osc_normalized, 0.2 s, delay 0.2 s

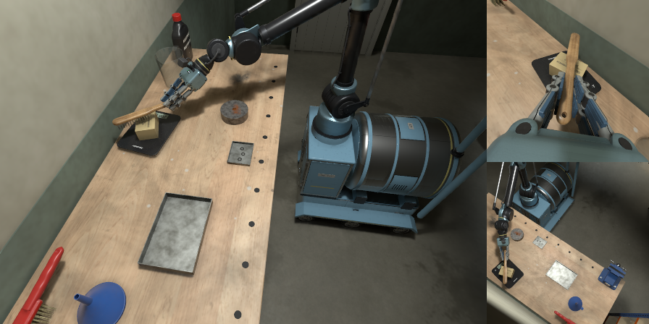R 933 327 112, 65 53 -55, 63 -78 -1, 20. Camera 528 1043 735, 11 -60 -79, -99 -16 -2

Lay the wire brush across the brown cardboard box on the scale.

[-0.005, -0.003, -0.027, 0.000, 0.000, 0.000, 1.00]
